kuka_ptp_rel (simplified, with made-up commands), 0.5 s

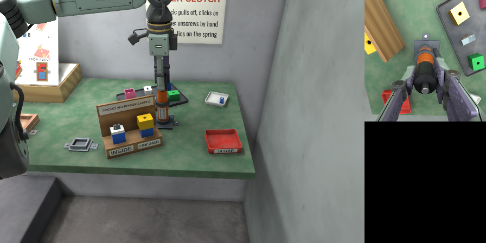R joints -58 104 84 101 -105 -93 15, 723 51 915, 0 0 -100, 85 52 0, 29. Torso joints 619. Base. Camera 131 -399 1290, 69 44 -58, 54 -84 1

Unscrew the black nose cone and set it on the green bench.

PTP_REL {A1 -0.35, A2 4.12, A3 2.92, A4 0.06, A5 -3.33, A6 3.51, A7 -58.87}
GRIP(18.0)
SET_torso({t1 -1.3})
